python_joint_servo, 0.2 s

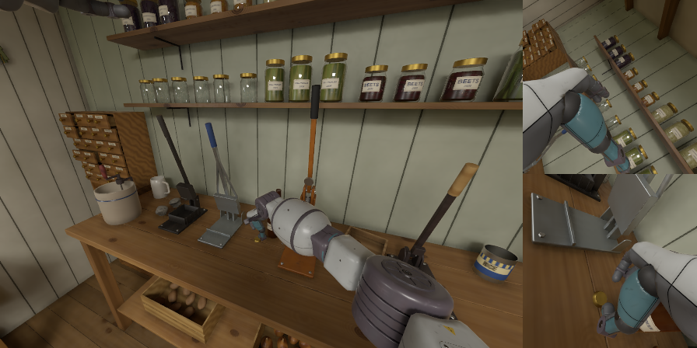R joints 99 -18 -86 45 63 -49 5, 789 439 39, 12 -7 -99, 51 86 0, 29, tips 24 24 133, 25 92 136, 8 54 93. L joints 65 89 30 144 52 -96 143, 401 426 784, 97 -20 12, -19 -98 -10, 119, tips 21 13 152, 30 -130 154, 6 -130 154. Torso joints 473. Camera 199 49 614, 79 49 -36, 53 -85 0
right.servo_j([1.722, -0.308, -1.505, 0.789, 1.100, -0.861, 0.089])
right.gripper.move(0.029)
right.move_thumb(0.024, 0.024, 0.133)
right.move_index(0.025, 0.092, 0.136)
right.move_middle(0.008, 0.054, 0.093)
left.servo_j([1.140, 1.548, 0.526, 2.510, 0.911, -1.668, 2.492])
left.gripper.move(0.119)
left.move_thumb(0.021, 0.013, 0.152)
left.move_index(0.030, -0.130, 0.154)
left.move_middle(0.006, -0.130, 0.154)
torso.move(0.473)

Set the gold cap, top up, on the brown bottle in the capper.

right.servo_j([1.708, -0.309, -1.508, 0.786, 1.089, -0.849, 0.090])
right.move_index(0.024, 0.092, 0.136)
